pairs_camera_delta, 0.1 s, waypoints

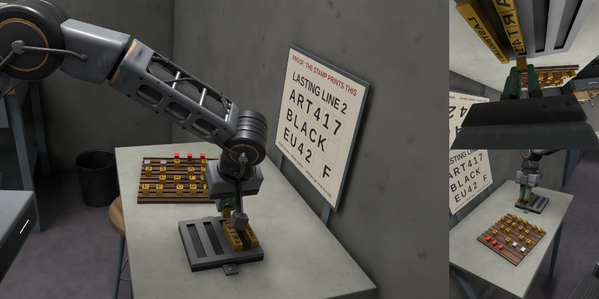R 1 101 763, -18 64 75, -95 7 -29, 15. Camera 1369, 8 -89 -45

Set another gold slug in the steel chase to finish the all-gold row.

position x=-1 y=+22 z=+9 rotation rx=-0.1 ry=+0.4 rz=+0.4 grip=-15
